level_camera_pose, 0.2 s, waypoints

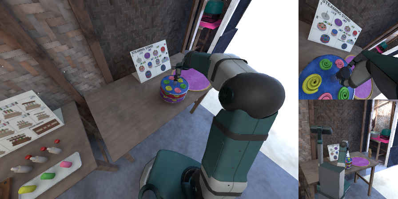R 208 486 588, 0 100 0, 2 0 100, 21, tips 15 21 125, 16 69 126, 6 45 70. Base. Head 24 53. Camera 709, 0 80 60, 100 0 0
R552621397500600500502500600021t500500500i500500500m500500500 B500500500 E500500

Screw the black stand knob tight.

R552621397500600500502500600024t503496500i499503500m500500499
